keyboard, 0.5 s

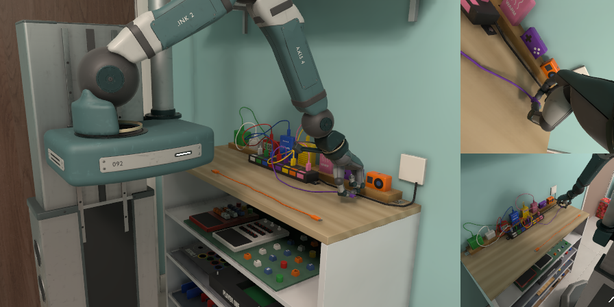R 317 356 970, 12 98 -17, 82 0 58, 2, tips 18 34 106, 19 57 108, 6 45 65. Base. Camera 376, 0 24 97, 100 -1 0

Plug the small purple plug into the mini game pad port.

> a31 r36 w75 i7 e3 j4 x2
